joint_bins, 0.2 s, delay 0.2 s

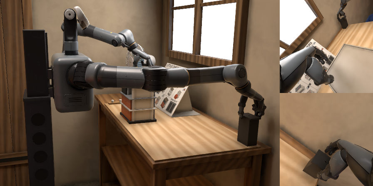R joints 75 60 -68 60 81 -53 18, 774 -385 890, 1 1 -100, 100 1 1, 70, tips 17 3 124, 28 90 125, 6 90 124, -13 40 67. L joints 3 130 22 137 114 -44 35, 460 170 1018, 0 0 -100, -91 42 0, 50, tips 17 -13 123, 27 -80 124, 6 -80 124, -13 -40 67. Torso joints 513. Base. Camera -89 -1456 1262, 30 93 -21, 95 -31 1

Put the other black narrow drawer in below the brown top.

128 128 128 128 128 128 128 160 128 130 128 128 126 128 128 126 128 128 128 128 128 128 128 128 128 128 128 134 128 128 128 128 128 128 128 128 128 128 128 128 128 128 128 128
